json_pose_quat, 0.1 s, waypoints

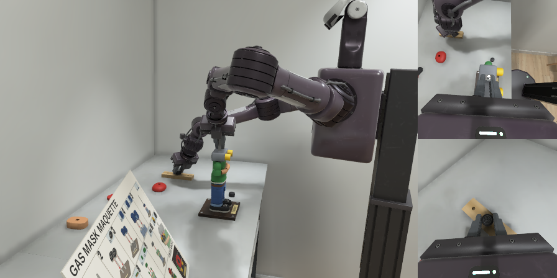R 746 -114 34, 56 -32 -77, -51 -86 -1, 25. L 436 116 247, 15 -55 -82, -97 -26 0, 9. Base. Camera -50 1183 536, 43 -87 -22, -89 -45 3
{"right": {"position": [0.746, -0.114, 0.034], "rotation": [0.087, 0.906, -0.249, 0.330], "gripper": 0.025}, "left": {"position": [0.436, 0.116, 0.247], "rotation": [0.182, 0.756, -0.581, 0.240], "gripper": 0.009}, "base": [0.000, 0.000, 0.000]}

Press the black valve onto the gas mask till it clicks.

{"right": {"position": [0.746, -0.114, 0.038], "rotation": [0.089, 0.905, -0.251, 0.331], "gripper": 0.000}, "left": {"rotation": [0.185, 0.754, -0.583, 0.240], "gripper": 0.000}, "base": [0.000, 0.000, 0.001]}
